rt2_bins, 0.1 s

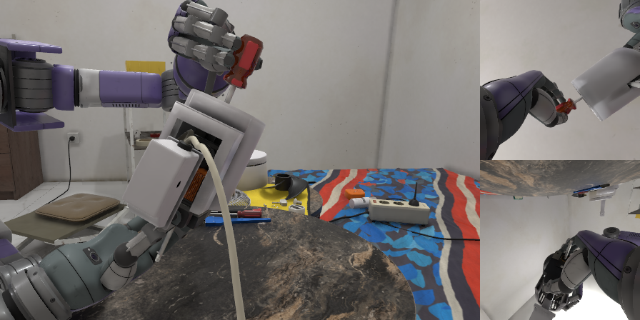R 702 108 241, 55 46 69, -41 88 -26, 75, tips 23 4 124, 21 95 126, 5 94 125, -12 93 121. L 729 167 398, 95 -21 -23, 14 94 -30, 19, tips 13 -29 124, 23 -63 125, 6 -64 125, -10 -43 55. Camera 960 -124 375, -60 77 -23, 79 62 2

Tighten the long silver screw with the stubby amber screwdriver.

0 128 128 128 128 128 128 94 128 128 128 128 128 128 128 128 128 128 128 128 128 128 128 124 121 111 244 128 128 128 128 128 128 128 128 128 128 128 128
